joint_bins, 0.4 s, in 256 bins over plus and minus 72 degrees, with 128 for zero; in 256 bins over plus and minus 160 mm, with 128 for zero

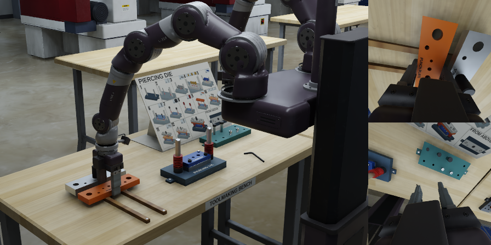R joints 8 36 30 91 0 24 -40, 451 -245 185, 0 0 -100, 54 -84 0, 42. L joints 22 61 44 53 0 22 68, 453 345 25, 0 0 -100, 100 0 0, 58. Torso joints 918. Base. Camera -702 1198 736, 66 -68 -33, -72 -69 0

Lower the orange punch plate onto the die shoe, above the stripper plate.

128 128 128 128 128 128 128 115 127 122 130 132 128 128 129 130 128 128 128 128
